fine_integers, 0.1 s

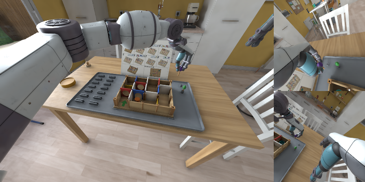R 693 -351 367, 0 0 -100, 100 0 0, 119, tips 21 -14 152, 30 130 154, 6 130 155. L 868 -143 172, -3 -2 -100, -58 82 0, 10, tips 22 -40 153, 30 -76 155, 6 -65 154. Base. Head 12 42. Camera 262 17 476, 73 15 -67, 21 -98 0
69303,-35062,36718,-22209,-22216,-32,11900,2129,-1356,15192,2995,12958,15361,574,13027,15452,86795,-14345,17187,9447,-29612,229,1010,2170,-4034,15269,3046,-7628,15465,633,-6540,15372,0,0,0,2094,7341

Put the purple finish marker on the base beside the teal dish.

69305,-35029,36729,-22219,-22219,-13,11900,2124,-1353,15192,2996,12954,15362,572,13022,15453,85088,-10831,16389,9377,-29411,254,0,2340,-5013,14999,2904,-6755,15174,647,-6382,15300,5,6,-2,2091,7343
